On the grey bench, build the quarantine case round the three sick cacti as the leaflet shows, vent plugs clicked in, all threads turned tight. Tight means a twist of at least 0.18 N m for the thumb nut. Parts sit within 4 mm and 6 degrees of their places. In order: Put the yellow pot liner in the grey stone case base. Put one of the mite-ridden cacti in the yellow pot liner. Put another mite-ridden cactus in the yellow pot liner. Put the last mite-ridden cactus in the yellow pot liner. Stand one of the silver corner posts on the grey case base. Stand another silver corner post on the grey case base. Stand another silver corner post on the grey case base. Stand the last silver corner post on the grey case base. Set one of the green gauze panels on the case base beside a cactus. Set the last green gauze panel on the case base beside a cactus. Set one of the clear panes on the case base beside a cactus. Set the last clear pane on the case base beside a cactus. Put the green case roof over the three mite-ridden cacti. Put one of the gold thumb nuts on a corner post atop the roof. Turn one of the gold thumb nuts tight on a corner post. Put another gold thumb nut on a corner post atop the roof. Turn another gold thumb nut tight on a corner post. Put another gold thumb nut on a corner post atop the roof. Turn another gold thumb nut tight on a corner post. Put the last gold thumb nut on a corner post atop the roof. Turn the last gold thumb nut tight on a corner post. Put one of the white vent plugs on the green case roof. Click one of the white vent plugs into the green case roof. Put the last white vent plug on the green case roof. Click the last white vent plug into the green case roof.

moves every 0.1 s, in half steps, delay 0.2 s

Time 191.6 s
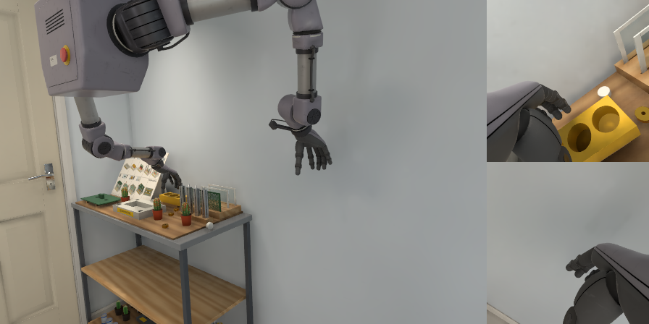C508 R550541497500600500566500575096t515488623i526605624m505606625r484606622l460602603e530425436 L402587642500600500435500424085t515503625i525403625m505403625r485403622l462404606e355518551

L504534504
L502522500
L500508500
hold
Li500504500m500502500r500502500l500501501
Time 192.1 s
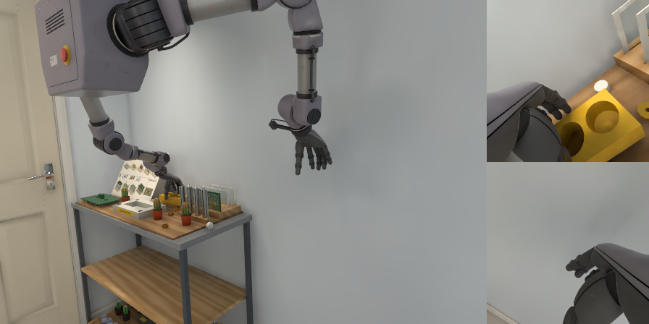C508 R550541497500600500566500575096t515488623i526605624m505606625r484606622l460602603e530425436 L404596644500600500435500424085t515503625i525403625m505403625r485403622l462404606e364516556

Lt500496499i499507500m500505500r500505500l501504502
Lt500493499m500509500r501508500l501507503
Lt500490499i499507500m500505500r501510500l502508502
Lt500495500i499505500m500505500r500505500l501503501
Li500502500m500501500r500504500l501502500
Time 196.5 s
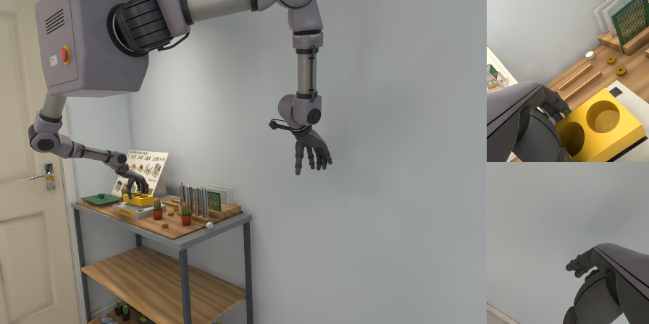C508 R550541497500600500566500575096t515488623i526605624m505606625r484606622l460602603e530425436 L365587620500600500434500425065t515493625i524413625m505412625r486412622l464417609e313509535

L502510504488500502500
L502510502
L498510502
L500506508
L500508506502500500500
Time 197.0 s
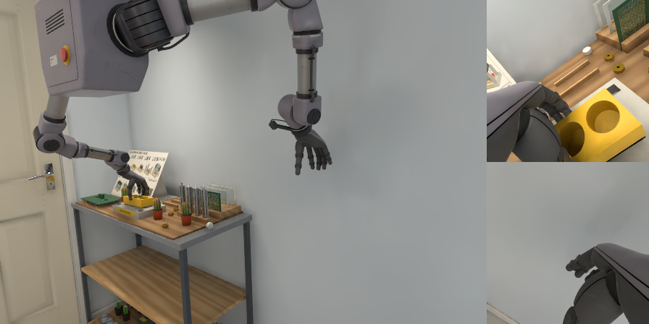C508 R549541497500600500566500575096t515488623i526605624m505606625r484606622l460602603e530425436 L365590620499600492434493425065t515493625i524413625m505412625r486412622l464417609e316510538

L500516500504500500500
L498520496508500498500
L498520494510500498500
L498520494510500498500
L500520496
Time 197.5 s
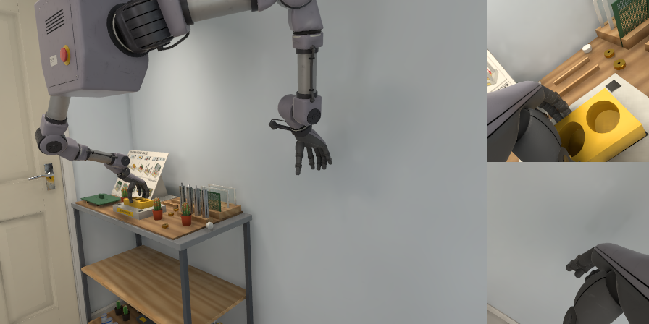C508 R550541497500600500566500575096t515488623i526605624m505606625r484606622l460602603e530425436 L365593620500600496434497425065t515493625i524413625m505412626r486412622l464417609e318512537

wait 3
L500502498t501487499i500508500m500503500r500502500
Lt500495500i500503500m500501500r500501500
Lt500501500i500499500m500499500r500499500
Ll500499500
L500500500i500499500m500499500r500499500l500498500
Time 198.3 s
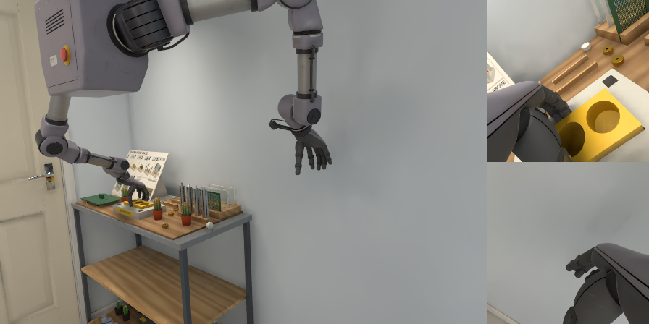C508 R549541497500600500566500575096t515488623i526605624m505606625r484606622l460602603e530425436 L365597620500600499434500425066t515493625i524413625m505412625r486412622l464417609e320514535

Lt500501500i500499500m500498500r500498500
Lt500503500i500497500m500496500r500496500l499497500
Lt500506500i501495500m500493500r500495500l499496500
Lm500493500l499495499
Lm500494500
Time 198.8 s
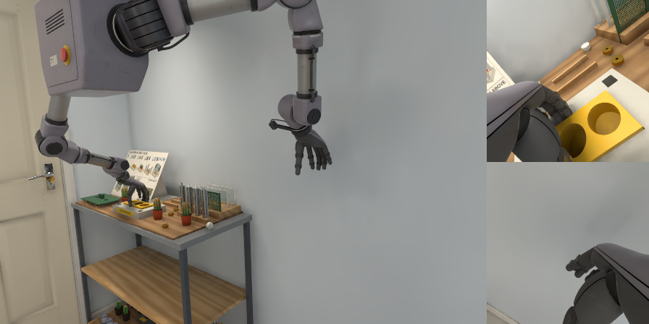C508 R549541497500600500566500575096t515488623i526605624m505606625r484606622l460602603e530425436 L365597620500600499434500425070t515496625i524410625m505410625r485410622l464414609e320514535

L500496500t500499500i500502500m500501500r500502500l501504501
L498472502500498500500t500494500i500505500m500507500r500505500l501504500
L492444508500494500500t500491500m500512500l500502500
L478424524500472500500t500496500i500505500m500505500r500505500l500499499
L466420538500450500500t500497500i500505500m500505500r500505500l499497498
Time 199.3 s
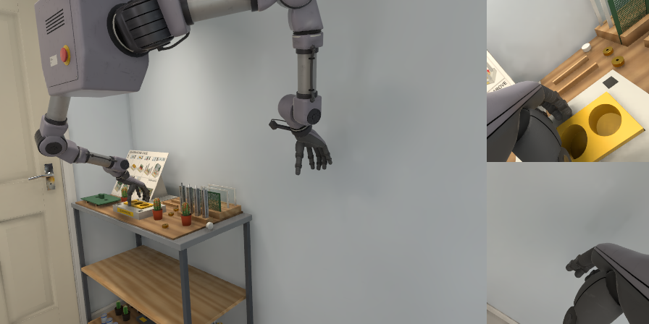C508 R550541497500600500566500575096t515488623i526605624m505606625r484606622l460602603e530425436 L365595620500600499435500424077t515499625i525408625m505406625r485408622l464416611e318513535

L456428548502438500500t500501500i500501500m500501500l499497498
L450440556502434500500t500491500i500504500m500503500l499496498
L442462564500434500500t500501500i500501500m500501500l499494498
L434482572500436502500t500498500i500502500m500502500l499496498
L434502572500438502500m500501500l499498499
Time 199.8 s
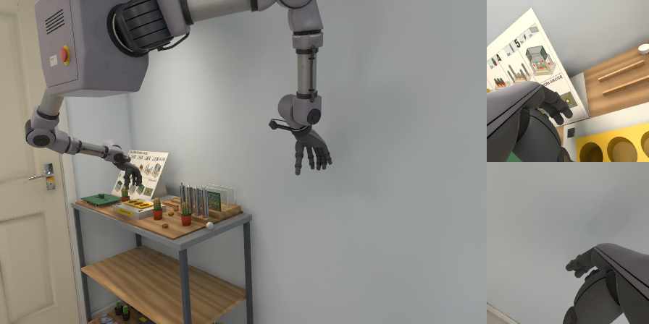C508 R549541497500600500566500575096t515488623i526605624m505606625r484606622l460602603e530425436 L356576630501600500472500404064t515493625i524414625m505414625r486415622l465419611e308504539

L436512568502442502500
L446516558502450500500l499497499
L460516544500462500500
L478512524500480502500
L494504506500494502500
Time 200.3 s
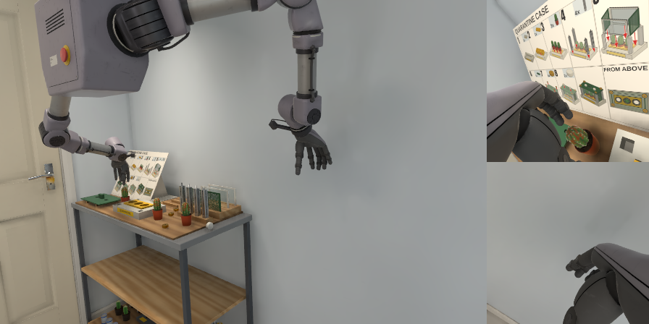C508 R550541497500600500566500575096t515488623i526605624m505606625r484606622l460602603e530425436 L340575647501600500524500403060t515491625i524415625m505416625r486415622l465420611e317506548

L498502498
hold
L500504502
L498518514
L494534524
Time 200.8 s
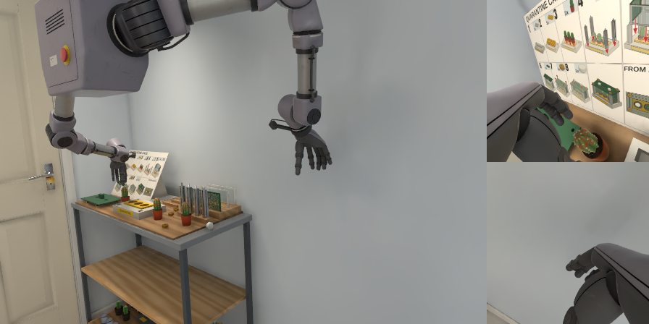C508 R549541497500600500566500575096t515488623i526605624m505606625r484606622l460602603e530425436 L337576650500600500533500406060t515491625i524415625m505416625r486415622l465419611e321507551

L496546520
L498552506
L500556498
L500554498
L500550500
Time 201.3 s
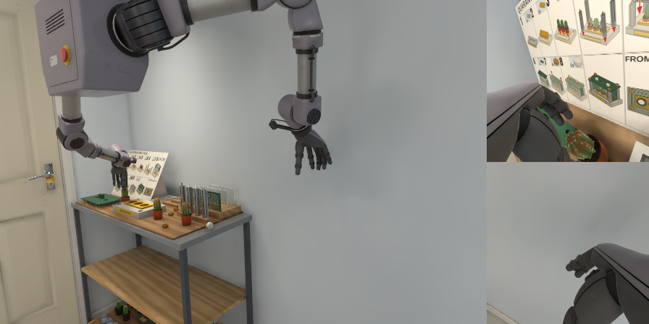C508 R550541497500600500566500575096t515488623i526605624m505606625r484606622l460602603e530425436 L336586654500600500533500406060t515491625i524416625m505416625r486415622l465419611e330510554

L502544500
L502526500
L500510500
hold
Li500502500m500502500r500502500l499494498
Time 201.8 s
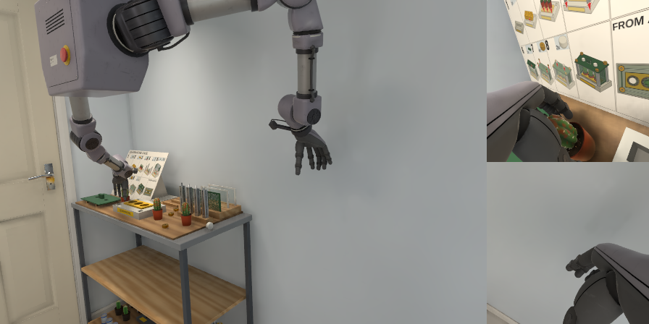C508 R550541497500600500566500575096t515488623i526605624m505606625r484606622l460602603e530425436 L336597654500600500533500406060t515491625i524416625m505416625r486415622l465419611e341512558

Lt500496500i500505500m500505500r500505500l499497498
Lt500492500i499508500m500508500r501508500l500501498
Lt500489500i499510500m500510500r501510500l501505498
Lt500489500i500505500m500505500r500505500
Lt500496500i500505500m500505500r500505500l501505499
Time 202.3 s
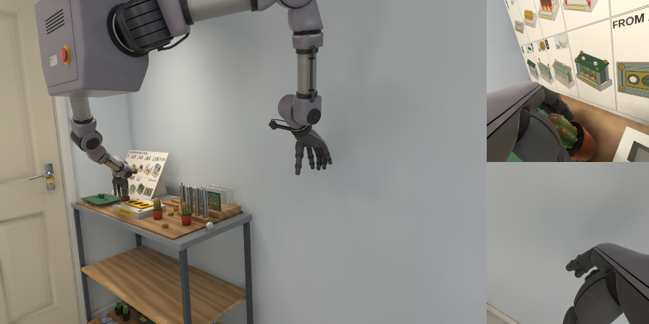C508 R550541497500600500566500575096t515488623i526605624m505606625r484606622l460602603e530425436 L336598654500600500533500406053t515488625i523420625m505420625r486420622l465418611e341512558

Lt500499500i500501500m500501500r500505500
Lt500496498i500504499m500502499l501506500
Lt501490498i500505499m500502499l501505500
Lt501489498i500505499
L500494502t501489498i499507499m500504499r500502500l501503500
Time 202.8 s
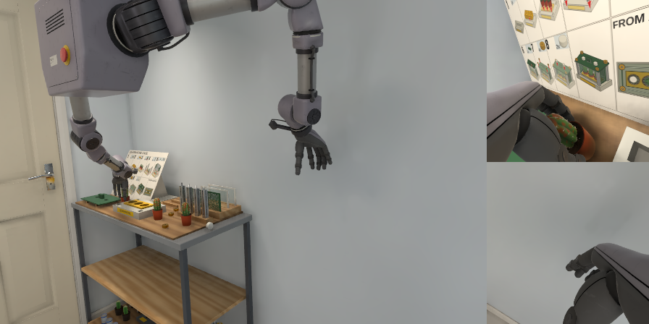C508 R550541497500600500566500575096t515488623i526605624m505606625r484606622l460602603e530425436 L336598654500600500533500406041t515482625i523426625m505426625r487429622l466426609e341512558

L500474502
L498454500m500505499r500502500
L498446500
L500452500
L502470500
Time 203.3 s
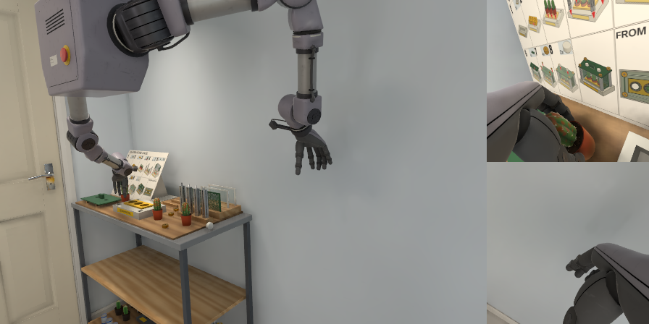C508 R550541497500600500566500575096t515488623i526605624m505606625r484606622l460602603e530425436 L336593654500600500533500406039t515480624i523426625m505426625r487432622l467431609e336512556

hold
hold
hold
L516496480
L534494456
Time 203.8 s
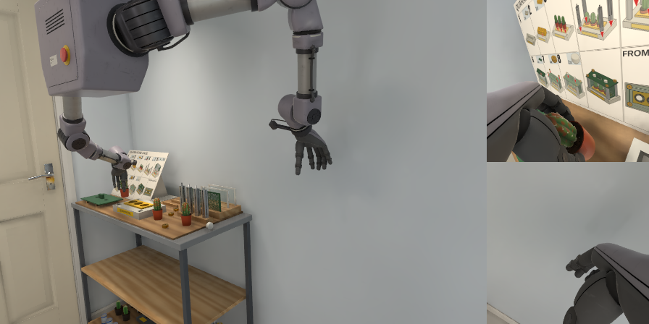C508 R550541497500600500566500575096t515488623i526605624m505606625r484606622l460602603e530425436 L336586653500600500533500406039t515481624i523426625m505426625r487432622l467431609e331511554

L548496436
L554494430
L556492428
L550494432
L544494444
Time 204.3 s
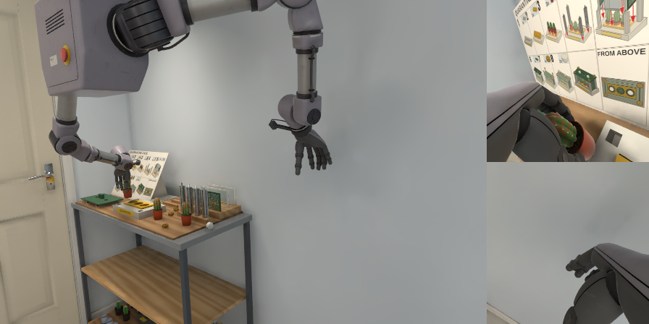C508 R550541497500600500566500575096t515488623i526605624m505606625r484606622l460602603e530425436 L345585642500600500533500406039t515481624i523426625m505426625r487432622l467431609e326514544

L534496458498500500500
L518496478
L506500492
hold
hold
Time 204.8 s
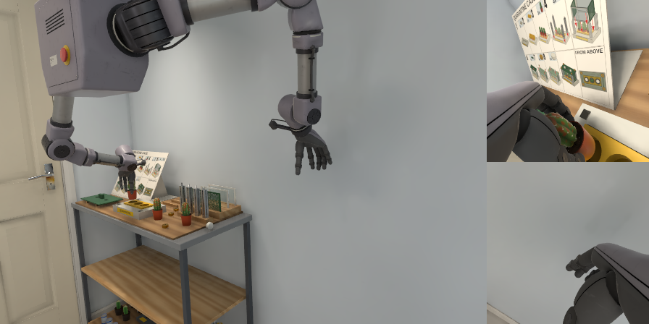C508 R550541497500600500566500575096t515488623i526605624m505606625r484606622l460602603e530425436 L355584629500600500533500406039t515481624i523426625m505426625r487432622l467431609e326517534

L498508500502500498500
L496516498506500496500
L498518496
L500516498502500498500
L502514502
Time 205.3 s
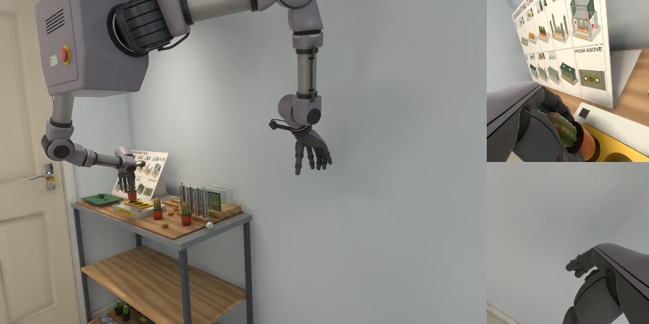C508 R550541497500600500566500575096t515488623i526605624m505606625r484606622l460602603e530425436 L355585629501600502533501406039t515481624i523426625m505426625r487432622l467431609e326517533

L500516500
L500520500
L500524500
L500524500
L500524500
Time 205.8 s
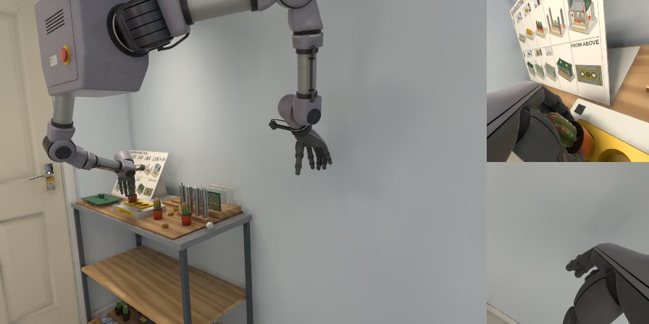C508 R550541497500600500566500575096t515488623i526605624m505606625r484606622l460602603e530425436 L355590628502600502533502406039t515481624i523426625m505426625r487432622l467431609e329519532

L500514500
L500504500
hold
hold
L500500500t501492499i500505499m500503499
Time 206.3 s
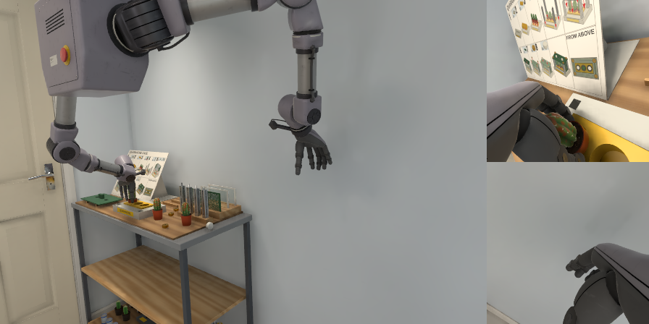C508 R549541497500600500566500575096t515488623i526605624m505606625r484606622l460602603e530425436 L355595628502600502533502406039t515481624i523426625m505426625r487432622l467431609e331520533

Lt500497500i500502500m500501500
Lt500501500i500499500m500499500
Lr500499500l500499500
Lt500501500i500499500m500499500r500498500l500498500
Lt500501500i500499500m500499500
Lt500503500i500497500m500497500r500496500l499496500
Lt500507500i501494500m500494500r499492500l498492500
Lt500506500r499490500l498490500
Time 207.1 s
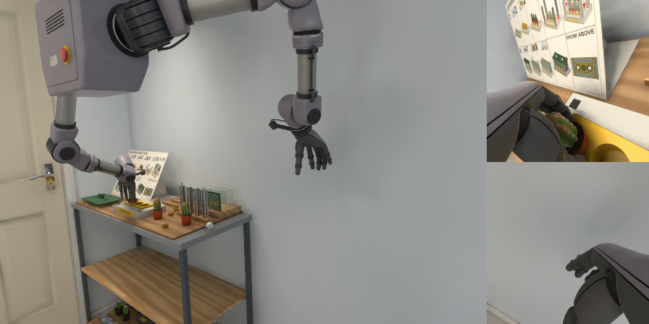C508 R550541497500600500566500575096t515488623i526605624m505606625r484606622l460602603e530425436 L355595628502600502533502406043t515483624i523424625m505424625r487430622l467430609e331520533

Lt500503500i500497500r499491500l498492500
hold
hold
L500494500l500499500
L500468500
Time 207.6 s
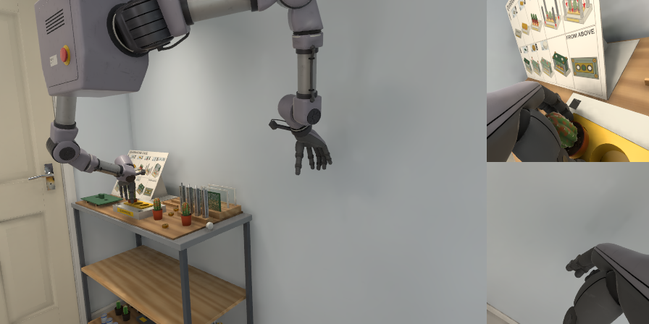C508 R550541497500600500566500575096t515488623i526605624m505606625r484606622l460602603e530425436 L355595628502600502533502406054t515488624i524419625m505419625r486419622l465419609e331520532

L498440502
L500418500
L508412494t500501500i500498500m500498500r500498500l500499500
L532424476t500503500i500497500m500497500r500497500l499497500
L558442456
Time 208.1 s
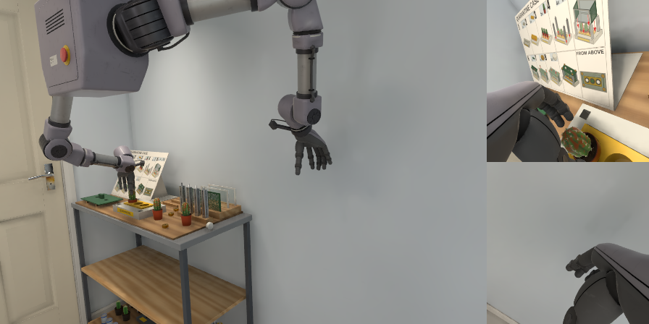C508 R549541497500600500566500575096t515488623i526605624m505606625r484606622l460602603e530425436 L355581628502600503533502406054t515488624i524419625m505419625r486419622l465418609e325517533

L574458440
L580464435
L578470439500508500500
L574478442500518500500
L560486452498538500500
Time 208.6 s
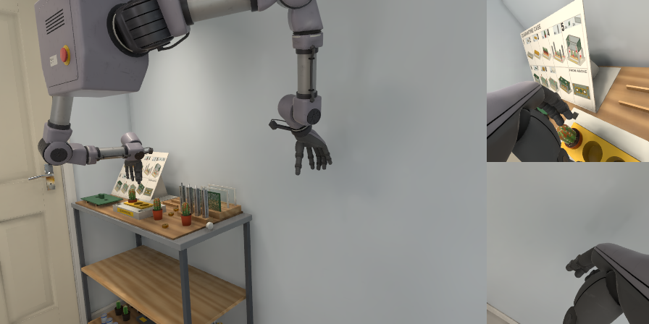C508 R550541497500600500566500575096t515488623i526605624m505606625r484606622l460602603e530425436 L372567615502600503532502405060t515491624i524416625m505416625r486416622l464415609e329520524

L550492460498556502500
L544496466500566502500
L546498464500568500500
L544498464500566500500
L544500464500566500500
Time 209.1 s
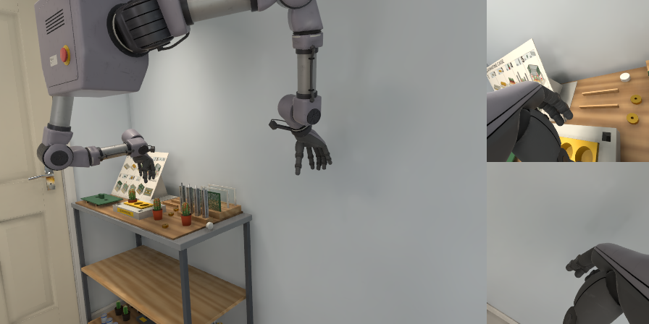C508 R550541497500600500566500575096t515488623i526605624m505606625r484606622l460602603e530425436 L387564603501600502489502401060t515491624i524416625m505416625r486416622l464415609e336524512

L548502462500570500500
L546502464498568500500
L546500464498566500500
L548500462500568500500
L548500462500568500500
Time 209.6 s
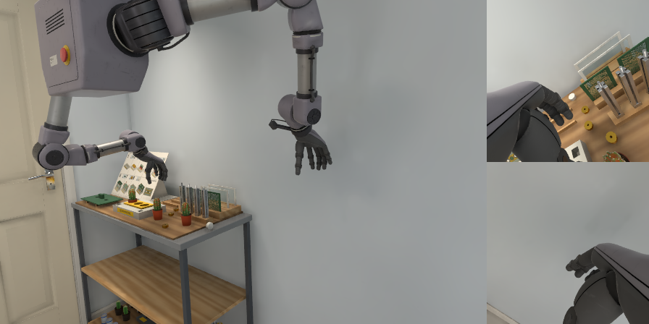C508 R550541497500600500566500575096t515488623i526605624m505606625r484606622l460602603e530425436 L399564593501600502434502425060t515491624i524416625m505416625r486416622l464415609e333523510

L548500462498568500500
L546500464498568500500
L546502464498568500500
L546502464496568500500
L546500464496566500500
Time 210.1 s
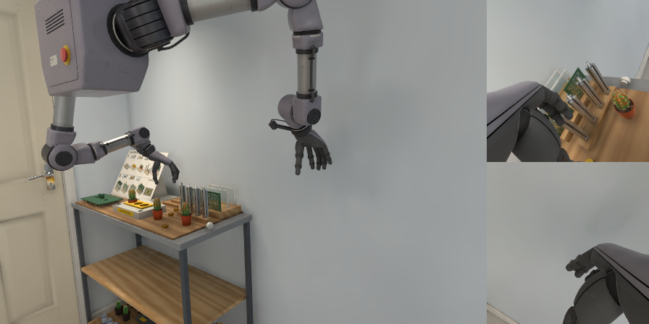C508 R549541497500600500566500575096t515488623i526605624m505606625r484606622l460602603e530425436 L411564583500600502403501477060t515491624i524416625m505416625r486416622l464415609e338524514

L544502466498566500500
L540504468498566500500
L536506472498566500500
L534508474498566500500
L536524472498550502500
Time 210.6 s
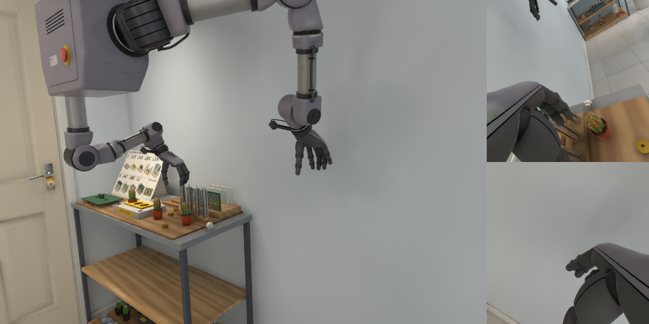C508 R550541497500600500566500575096t515488623i526605624m505606625r484606622l460602603e530425436 L423565574501600501407500537060t515491624i524416625m505416625r486416622l464415609e354527520

L536538472498530502500
L524552478500516500500
L506550494
L498532500
L500512500
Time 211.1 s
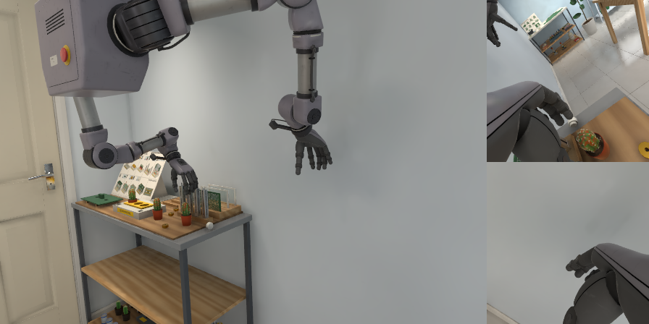C508 R550541497500600500566500575096t515488623i526605624m505606625r484606622l460602603e530425436 L431574568500600500424500565060t515491624i524416625m505416625r486416622l464415609e371527520

hold
hold
L514512488
L528528478
L524544480
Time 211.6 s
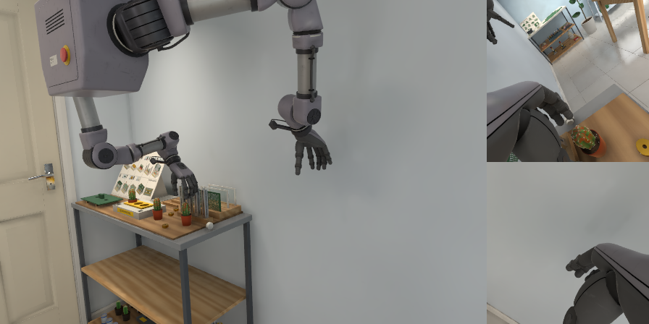C508 R549541497500600500566500575096t515488623i526605624m505606625r484606622l460602603e530425436 L430577568500600500424500565060t515491624i524416625m505416625r486416622l464415609e371527520

L508552494
L500556500
L500556500500500500500
L500552500
L498546500
